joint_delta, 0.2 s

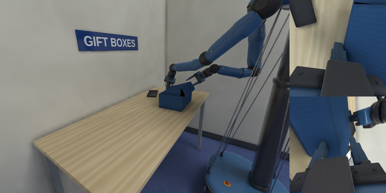R joints -34 -15 117 -32 -56 -50, 478 -63 200, 82 2 -57, 57 1 82, 56. L joints -23 43 39 3 -58 -69, 690 -57 129, 34 -20 -92, -94 -2 -34, 0. Torso joints 795. Base. Camera 156 1139 471, 53 -79 -31, -83 -55 -4

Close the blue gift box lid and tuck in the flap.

R510513485507508491497 L500502496501502500500 B500500500
